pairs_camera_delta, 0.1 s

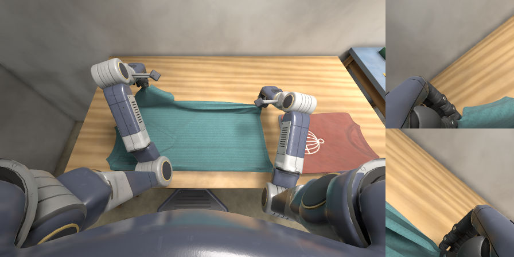R 307 -113 697, 0 33 94, 0 -94 33, 0, tips 15 38 123, 22 49 125, 4 46 125, -13 47 121, -27 48 110. L -195 -176 622, -1 33 94, 1 94 -33, 0, tips 14 -45 124, 22 -53 126, 5 -49 125, -13 -47 121, -28 -49 109. Base. Head 0 62. Camera 1433, 0 -47 -88

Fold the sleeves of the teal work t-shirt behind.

R: position x=+1 y=+6 z=-5 rotation rx=+1.4 ry=+0.0 rz=+0.0 thumb thumb_x=+4 thumb_y=+30 thumb_z=-16 index index_x=-3 index_y=-19 index_z=-10 middle middle_x=+2 middle_y=-9 middle_z=-5 ring ring_x=+0 ring_y=+0 ring_z=+0 little little_x=+0 little_y=+0 little_z=+0 | L: position x=+1 y=+21 z=-14 rotation rx=+1.4 ry=+0.3 rz=-0.1 thumb thumb_x=+6 thumb_y=-33 thumb_z=-19 index index_x=-3 index_y=+22 index_z=-11 middle middle_x=+1 middle_y=+7 middle_z=-5 ring ring_x=+0 ring_y=+0 ring_z=+0 little little_x=+0 little_y=+0 little_z=+0 | base forward=+0 left=+0 turn_left=+0.0
